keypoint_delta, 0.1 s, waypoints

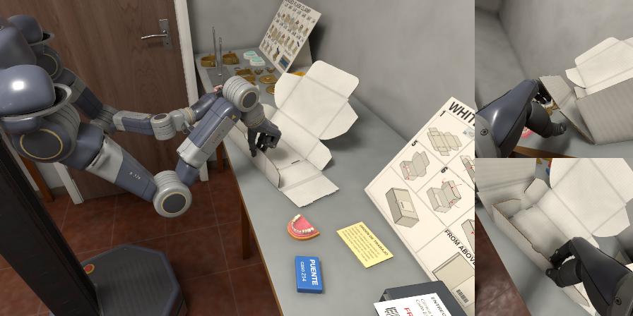R 43 548 716, -14 98 -10, 74 17 65, 0, tips 17 36 124, 24 49 125, 6 46 122, -10 43 56, -22 42 51. L -48 530 927, 71 57 42, -40 81 -43, 58, tips 15 -11 125, 21 -83 125, 4 -84 125, -13 -84 122, -27 -83 111. Base. Camera 598, -2 62 78, 100 3 0

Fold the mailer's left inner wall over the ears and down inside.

R500507502495499496502501502t504539479i494482490m499488492r500500499l501499501 L502500500501497503497505499t500500500i500499500m500501500r500500500l499496498 B500500500
